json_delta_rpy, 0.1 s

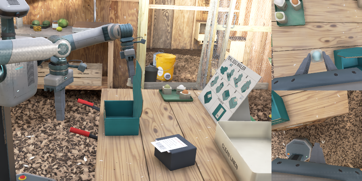R 500 -337 1012, 0 0 -100, 0 -100 0, 0. L 599 258 988, 22 -9 -97, 42 -89 18, 48. Base. Camera 1038 -1306 1510, -24 91 -33, 96 27 5

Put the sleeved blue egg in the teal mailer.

{"left": {"position": {"x": -9.7, "y": -20.6, "z": 4.2}, "rotation": {"roll": 0.6, "pitch": -0.6, "yaw": -0.2}, "grip": 0.35}}
